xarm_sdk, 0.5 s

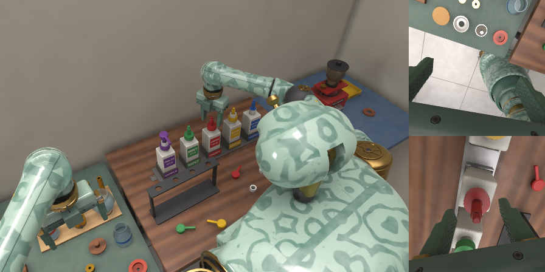R 613 -234 187, 0 1 -100, -95 -33 0, 57. L 389 339 328, 0 0 -100, -1 -100 0, 110. Base. Camera -65 345 993, 55 -44 -71, -61 -79 2
right.set_servo_cartesian([612.9, -234.4, 186.7, 180.0, 0.4, -70.9])
right.set_gripper_position(438)
left.set_servo_cartesian([388.6, 339.2, 328.3, 179.8, 0.2, -0.4])
left.set_gripper_position(850)
base.move(0.0, 0.0, 0.0)

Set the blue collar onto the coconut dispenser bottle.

right.set_servo_cartesian([537.3, -295.4, 234.8, 180.3, 0.0, -46.6])
left.set_servo_cartesian([388.2, 339.1, 328.5, 179.8, 0.2, -0.4])
